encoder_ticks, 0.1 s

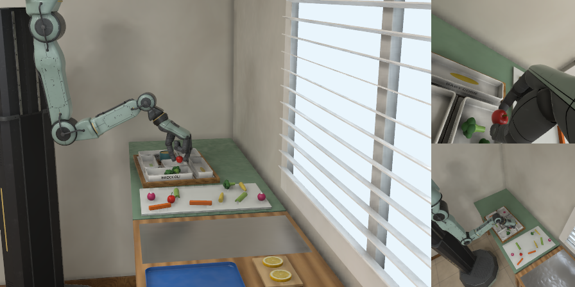R joints -37 1 116 -5 -79 7, 470 296 102, 1 -1 -100, 87 49 0, 13, tips 20 32 148, 21 76 150, 8 53 80, -13 50 72. Torso joints 767. Base. Camera 1891 -1482 743, -56 79 -25, 82 57 0
1626,2054,3364,1990,1145,2125,13,20,32,148,21,76,150,8,53,80,-13,50,72,767,0,0,2048

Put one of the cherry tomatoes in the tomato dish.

1544,2040,3378,1996,1146,2125,0,20,37,147,21,73,149,8,53,80,-13,50,72,767,0,0,2048
